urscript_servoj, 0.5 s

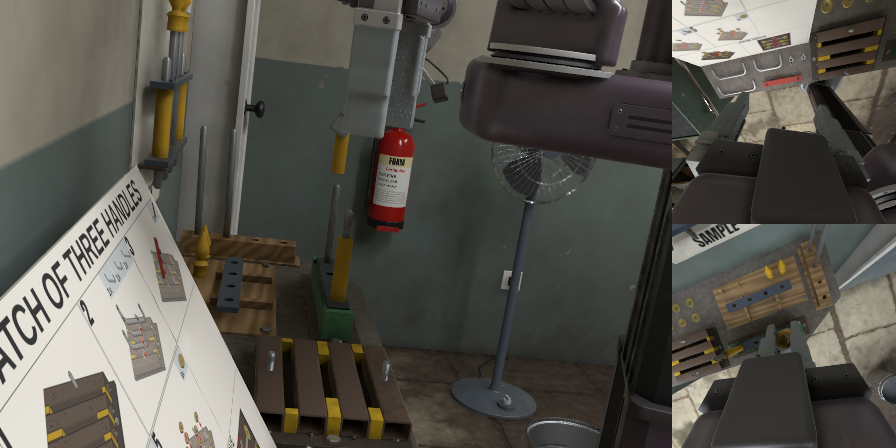R joints 1 12 37 136 -11 -36 -2, 356 -167 261, 49 10 -86, 21 -98 0, 20. L joints 65 7 10 139 1 23 -66, 164 408 337, 1 0 -100, 0 -100 0, 94. Torso joints 936. Camera 33 987 386, 25 -94 -23, -95 -29 13
servoj([0.0106, 0.2113, 0.6526, 2.3742, -0.1894, -0.6249, -0.0348]) # right
rq_move(201) # right
servoj([1.1347, 0.1223, 0.1773, 2.4255, 0.0163, 0.4082, -1.1493]) # left
rq_move(0) # left
set_torso([0.936])

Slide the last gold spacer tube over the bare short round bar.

servoj([-0.0071, 0.2682, 0.6904, 2.3279, -0.1502, -0.6532, -0.0593]) # right
rq_move(255) # right
